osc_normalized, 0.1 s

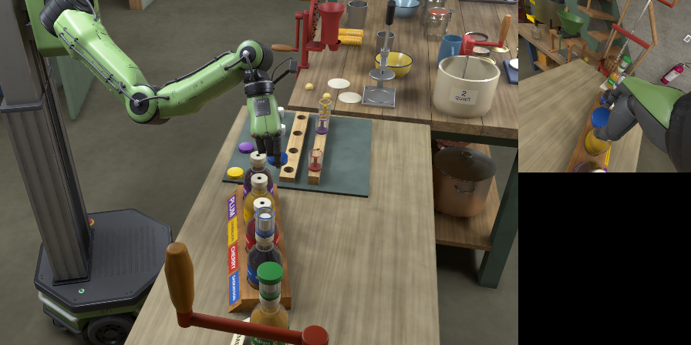R 525 -604 233, 17 -3 -99, -17 -99 0, 26, tips 15 17 124, 15 73 125, 6 44 65, -10 42 57. Base. Camera 306 -1609 941, 14 79 -59, 98 -18 -1

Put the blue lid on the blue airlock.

[-0.046, -0.144, 0.032, -0.002, 0.000, -0.033, 0.76, 0.000, 0.009, -0.003, -0.002, -0.010, -0.003, 0.000, 0.000, 0.000, 0.000, 0.000, 0.000, 0.000, 0.000, 0.000]
